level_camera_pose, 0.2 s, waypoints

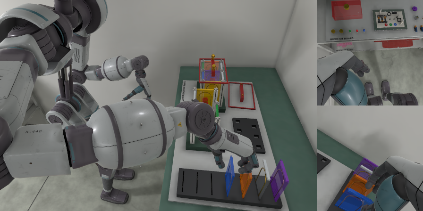R 186 604 394, 4 100 0, 98 -4 -19, 39, tips 21 28 153, 34 87 154, 9 88 155. L -205 848 1010, -63 66 -41, -71 -71 -4, 119, tips 21 14 152, 30 -130 154, 6 -130 154. Base. Camera 1635, -5 65 76, 100 7 0
R547651348504600500598496481039t500500500i500500500m500500500 L449712502437566459429429496119t500500500i500500500m500500500 B500500500

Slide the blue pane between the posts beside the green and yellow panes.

R547652348505600499598495481039m501500500
